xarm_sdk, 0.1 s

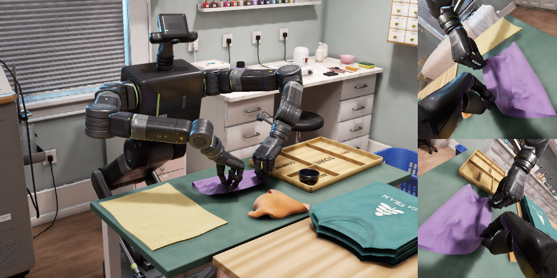R 556 -73 44, 0 0 -100, 19 98 0, 0, tips 14 40 124, 24 48 125, 6 51 125, -10 41 58, -21 40 53. L 559 65 44, 0 0 -100, -15 99 0, 0, tips 13 -40 125, 24 -47 125, 6 -50 126, -9 -40 60, -21 -40 55. Base. Camera 1704 -1001 738, -76 56 -34, 59 81 1
right.set_servo_cartesian([555.8, -72.9, 44.2, -179.8, 0.0, 169.2])
right.set_gripper_position(0)
right.move_thumb(14.3, 39.9, 124.0)
right.move_index(24.0, 48.1, 125.0)
right.move_middle(6.2, 50.7, 125.3)
right.move_ring(-9.6, 40.5, 58.5)
right.move_little(-21.2, 39.7, 52.9)
left.set_servo_cartesian([559.1, 64.6, 44.0, -179.9, 0.1, -171.1])
left.set_gripper_position(0)
left.move_thumb(13.4, -40.0, 124.6)
left.move_index(24.4, -46.9, 124.6)
left.move_middle(6.4, -50.2, 125.6)
left.move_ring(-9.4, -40.2, 60.4)
left.move_little(-20.8, -40.1, 54.7)
base.move(0.0, 0.0, 0.0)

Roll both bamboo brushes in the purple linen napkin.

right.set_servo_cartesian([554.6, -73.6, 45.1, -179.7, -0.1, 169.1])
right.move_thumb(21.5, 80.9, 98.8)
right.move_index(16.4, 27.5, 113.4)
right.move_middle(3.8, 29.2, 111.5)
right.move_ring(-9.7, 41.3, 57.2)
right.move_little(-21.0, 40.3, 52.2)
left.set_servo_cartesian([558.0, 64.9, 45.4, -180.0, -0.1, -171.1])
left.move_thumb(21.6, -83.6, 98.1)
left.move_index(15.7, -26.9, 113.6)
left.move_middle(3.5, -28.4, 111.7)
left.move_ring(-10.4, -40.3, 58.0)
left.move_little(-20.7, -40.1, 53.2)
base.move(-0.1, 0.0, 0.0)
